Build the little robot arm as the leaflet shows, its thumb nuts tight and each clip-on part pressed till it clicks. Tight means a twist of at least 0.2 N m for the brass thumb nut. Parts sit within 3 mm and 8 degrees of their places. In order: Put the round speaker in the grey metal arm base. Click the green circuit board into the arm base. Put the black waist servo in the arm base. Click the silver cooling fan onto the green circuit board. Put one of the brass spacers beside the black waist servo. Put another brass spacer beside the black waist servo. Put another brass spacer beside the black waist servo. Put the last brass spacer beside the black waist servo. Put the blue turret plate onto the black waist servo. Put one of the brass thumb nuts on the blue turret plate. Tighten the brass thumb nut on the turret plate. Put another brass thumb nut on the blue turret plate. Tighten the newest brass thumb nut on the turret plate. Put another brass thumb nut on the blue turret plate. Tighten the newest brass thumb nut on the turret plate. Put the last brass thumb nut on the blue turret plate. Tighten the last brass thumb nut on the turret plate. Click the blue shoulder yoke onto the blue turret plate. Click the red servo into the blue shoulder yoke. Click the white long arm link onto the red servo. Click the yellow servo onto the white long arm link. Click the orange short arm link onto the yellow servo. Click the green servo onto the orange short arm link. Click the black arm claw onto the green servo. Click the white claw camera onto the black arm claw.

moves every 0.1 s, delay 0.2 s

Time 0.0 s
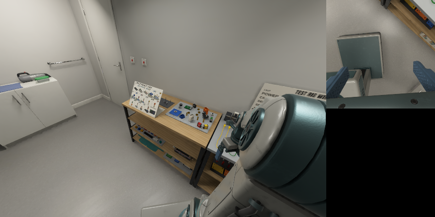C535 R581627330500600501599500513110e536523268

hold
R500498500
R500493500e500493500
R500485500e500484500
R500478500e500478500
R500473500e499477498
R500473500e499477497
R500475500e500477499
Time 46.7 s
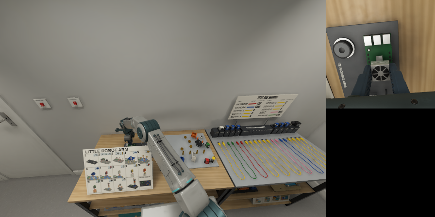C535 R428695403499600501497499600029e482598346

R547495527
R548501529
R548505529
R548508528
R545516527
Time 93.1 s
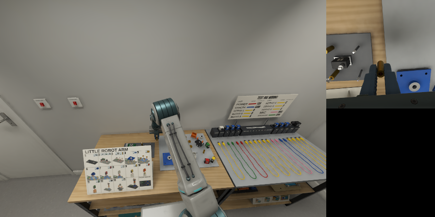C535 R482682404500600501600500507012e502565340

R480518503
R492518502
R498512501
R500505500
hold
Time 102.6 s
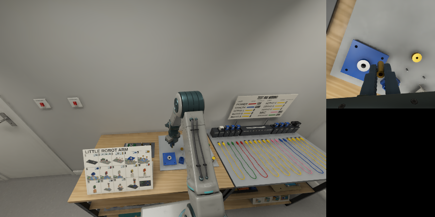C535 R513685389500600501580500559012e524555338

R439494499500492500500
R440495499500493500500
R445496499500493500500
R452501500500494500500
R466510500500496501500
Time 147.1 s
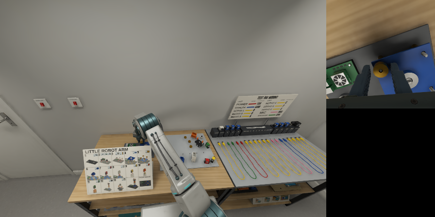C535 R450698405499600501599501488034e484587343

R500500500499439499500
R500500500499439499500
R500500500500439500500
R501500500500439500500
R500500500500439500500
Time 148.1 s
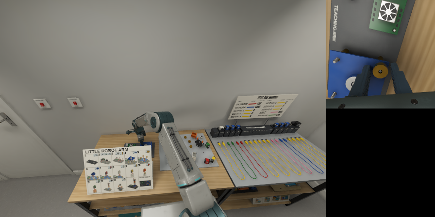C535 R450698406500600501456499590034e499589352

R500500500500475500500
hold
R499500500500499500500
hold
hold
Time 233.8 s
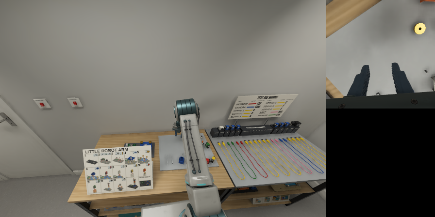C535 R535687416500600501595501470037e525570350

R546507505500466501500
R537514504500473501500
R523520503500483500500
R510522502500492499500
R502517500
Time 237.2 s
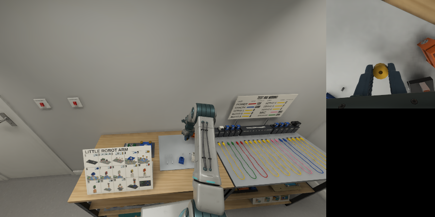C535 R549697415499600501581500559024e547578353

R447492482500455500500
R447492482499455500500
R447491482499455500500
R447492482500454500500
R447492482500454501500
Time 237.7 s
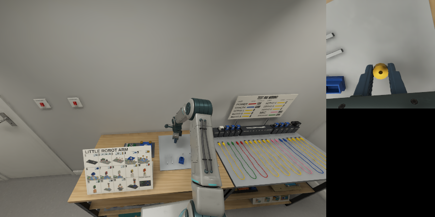C535 R522693406500600500514500599024e539569349

R447491482500455501500
R447491483499455500500
R447492483500455500500
R447492483500455500500
R449493483500456501500
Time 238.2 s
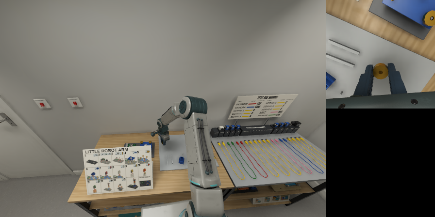C535 R495688397500600500438500578024e531565347

R454496484500460501500
R461502487500466501500
R473511491500477500500
R485517495500487500500
R494517498
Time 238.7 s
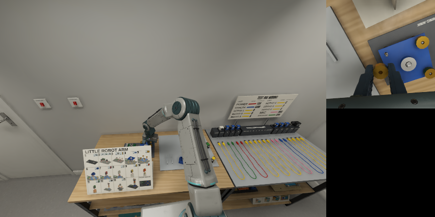C535 R472687388500600500402500521024e524567348

R499511500
R500505500
R500501500500500500500
hold
hold
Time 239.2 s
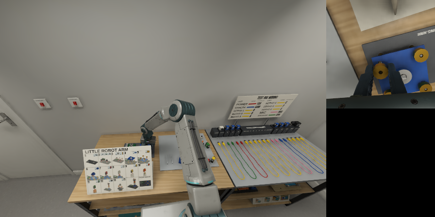C535 R470693387500600500401500514024e520572351

R500504499
R500509499
R500511499
R501509500
R501508500
R500508500
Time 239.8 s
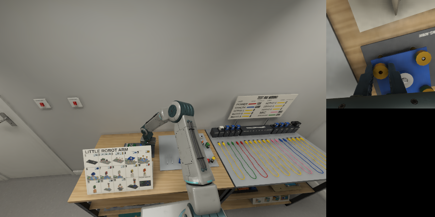C535 R470696387500600500401500514024e520574351

hold
hold
R500502501501525500500
R500502501501550500500
R500502500501563500500
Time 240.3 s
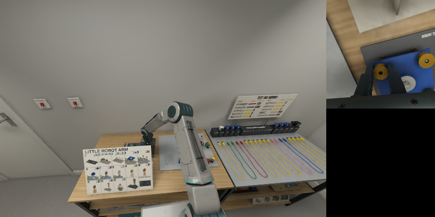C535 R470698387500600500401500516023e519575352

R501502500500564500500
R501502500500565499500
R501502500500566499500e472494488
R501502499500565499500
R502502499500565499500
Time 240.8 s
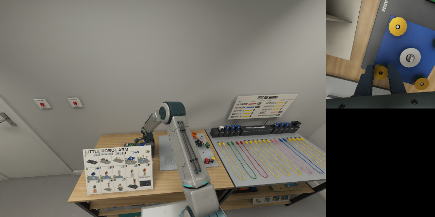C535 R470698388499600500467500594023e510571348

R502502499500565499500
R502502498500565499500
R502501498500565499500
R501501498500566499500
R501501497500566499500
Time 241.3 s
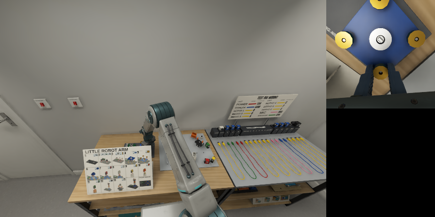C535 R470698388499600501571500571023e498570342

R501501497499565500500
R501501497499565500500
R501501497499565499500
R500501497500565499500
R499501497500565500500
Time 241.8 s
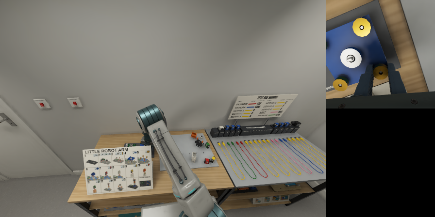C535 R470699388499600501594501466023e487570336

R499501498500565500500
R499501498500565500500
R499501498500565500500
R498500499500565500500
R498500499500565500500
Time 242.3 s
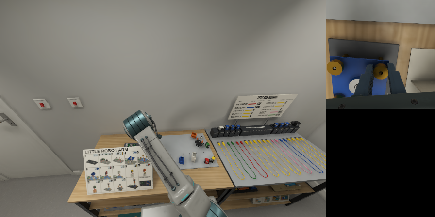C535 R470699388500600501510501401023e476574330

R499500500500561500500
R499500500500540500500
R499500500500517500500
hold
hold
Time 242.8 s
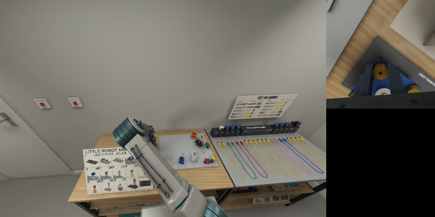C535 R470699387500600500428500431023e467579325

R499500500500500500511
hold
R500500500500496500500
R500500500500476500500e504497502
R500500500500455500500
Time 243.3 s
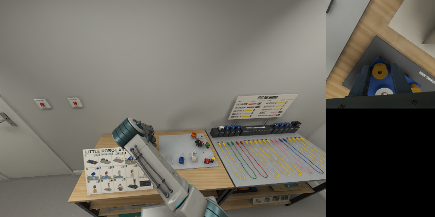C535 R470699387500600500427500432034e467579324

R501500500500443500500
R501500500500440500500
R501500500500439500500
R500500500499439500500
R500499500499440500500
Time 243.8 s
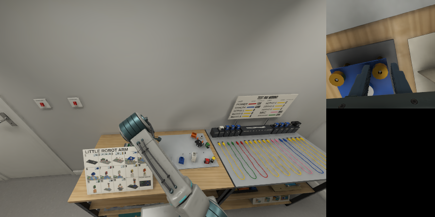C535 R470699387500600501501501400034e473575328

R500500500499440501500
R500500500500440501500
R500500500500440500500
R500500500500440500500
R500500500499440500500
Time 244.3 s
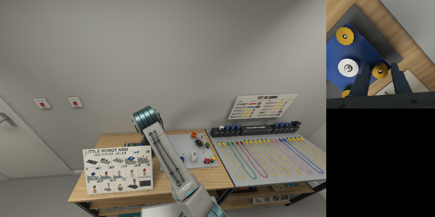C535 R470699387499600501588501452034e483571334

R501500500499440500500
R500500500500440500500
R499500500500440501500
R500500500499440501500
R501500500499440500500
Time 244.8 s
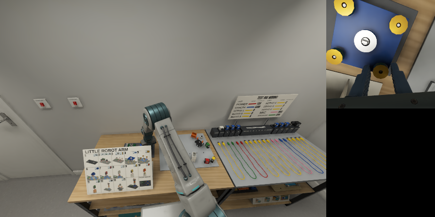C535 R470699387500600501585500553034e493570340

R500500499500440500500
R500500499500440500500e517502508
R500500500500440500500
R500500501500440500500
R500500500500440501500
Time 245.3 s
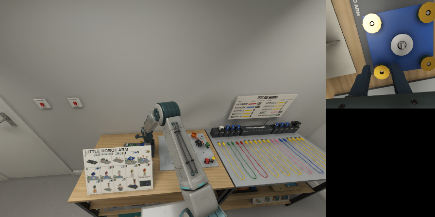C535 R470699387500600500495500600034e504570345

R500500500499440501500
R501500500499440500500
R500500500500440500500
R500500499500444500500
R500500500500463500500
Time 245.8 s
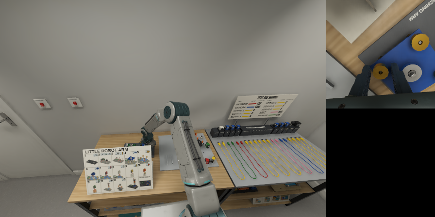C535 R470699387500600500411500545034e514573350

hold
hold
hold
R500500499500500500466
hold
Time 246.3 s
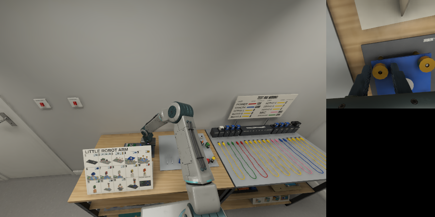C535 R470699387500600500400500503034e520576352

hold
hold
R500500500500514501500
R500500500500538500500
R500500500500556500500
R500500500500563500500
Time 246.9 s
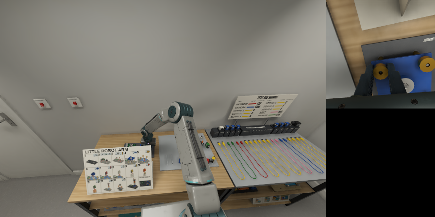C535 R470699387500600500400500509023e519575352

R500500499500564500500
R500500499500564499500
R501500499500564499500
R501500499500564499500
R501500499500564499500
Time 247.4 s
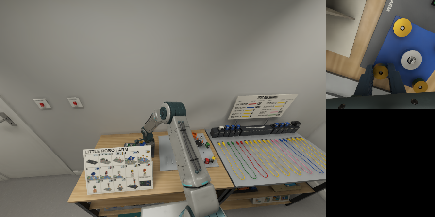C535 R470699387499600500459500591023e509572348

R501500499500564499500e473497487
R501500499500564499500
R501500498500564499500
R501500498500565499500
R501499498500564499500
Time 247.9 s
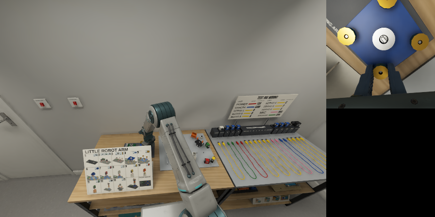C535 R470699388499600500564500577023e497570342

R501499498500564499500
R500499498499564499500
R500499498499564499500
R500499498500564499500
R500499498500564499500
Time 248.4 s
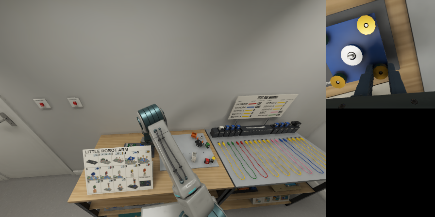C535 R470699388499600501597501475023e486570336

R500499499500564499500
R500499499500564500500
R500499499500564500500
R500499499500564500500
R500499499500564500500
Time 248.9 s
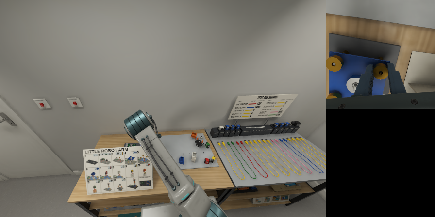C535 R470699387499600501519501402023e476574330

R500498499500551500500
R500498500500527500500
hold
hold
hold
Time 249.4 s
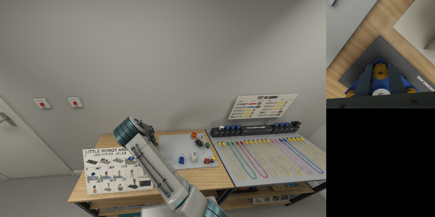C535 R470699387499600500435500424023e468579325

R500498500500500500511
hold
hold
hold
R501501499500487500500
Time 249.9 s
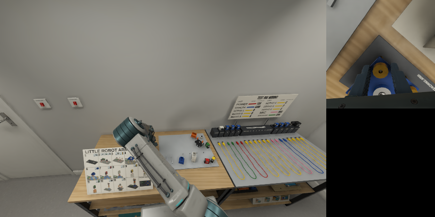C535 R470698387499600501434500425034e468578325

R500501499500465500500
R500500500500447500500
R500500501500440500500e515491509
R500500500500440500500
R500500499499440500500
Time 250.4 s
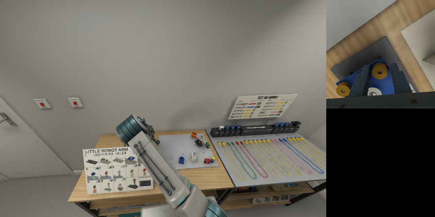C535 R470699387499600501470500405034e471576327

R500499500499440500500
R500500500499439500500
R500500500500440500500
R500500500500440501500
R501500500500440501500
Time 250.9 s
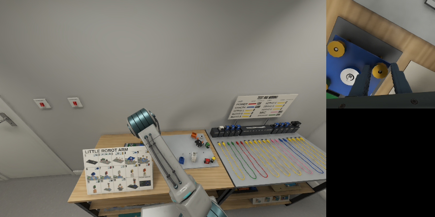C535 R470699387500600500568500427034e480572332

R501500500499440500500
R500499500500440500500
R499499500500440500500
R500500500500440500500
R500501500499440500500
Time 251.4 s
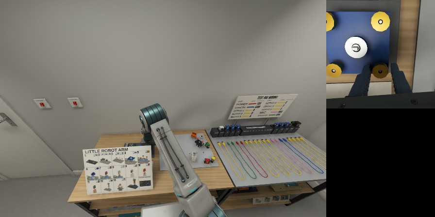C535 R470699387500600500597500523034e491570338

R500500500499440500500
R501500500500440500500
R500500499500440501500
R500500499499440500500
R500500500500440500500
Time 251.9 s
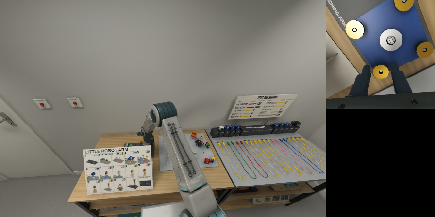C535 R470699387500600500527500596034e501570344

R500500500500440500500
R500500500500440501500
R500500500499440500500
R500500500500440500500
R500500500500440500500
